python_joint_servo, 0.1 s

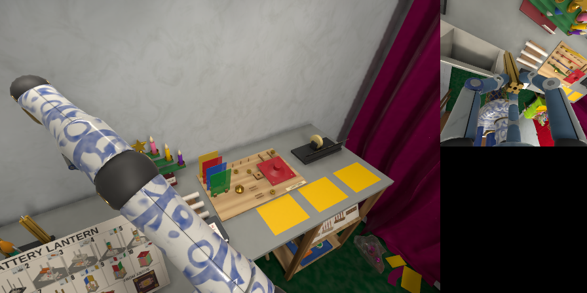R joints -33 47 -14 40 1 99 115, 577 232 397, -1 -18 -98, -2 -98 18, 20, tips 0 -17 145, 17 9 146, -16 9 146. Torso joints 581. Base. Camera 15 113 858, 68 -34 -65, -45 -89 0
arm.servo_j([-0.577, 0.824, -0.238, 0.692, 0.010, 1.727, 2.004])
arm.gripper.move(0.020)
arm.move_thumb(0.000, -0.017, 0.145)
arm.move_index(0.017, 0.009, 0.146)
arm.move_middle(-0.016, 0.009, 0.146)
torso.move(0.581)
base.move(0.000, 0.000, 0.000)

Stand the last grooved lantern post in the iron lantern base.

arm.servo_j([-0.577, 0.825, -0.238, 0.690, 0.009, 1.728, 2.004])
arm.gripper.move(0.006)
arm.move_thumb(0.000, -0.014, 0.144)
arm.move_index(0.004, 0.006, 0.141)
arm.move_middle(-0.004, 0.006, 0.141)
base.move(0.001, 0.043, 0.000)
